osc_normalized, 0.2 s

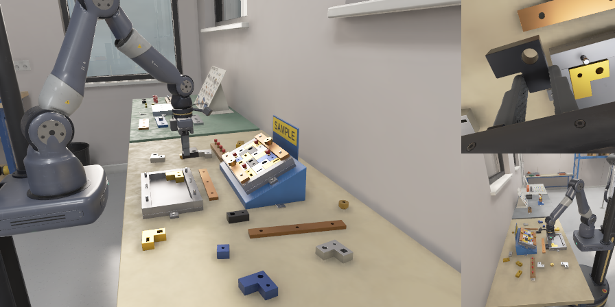R 438 157 90, 1 1 -100, 2 -100 -1, 27. Base. Camera 320 -981 457, 22 92 -32, 97 -25 -3

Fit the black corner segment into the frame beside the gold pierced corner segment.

[-0.090, -0.143, 0.004, -0.006, -0.003, 0.543, 1.00, 0.000, 0.000, 0.000]
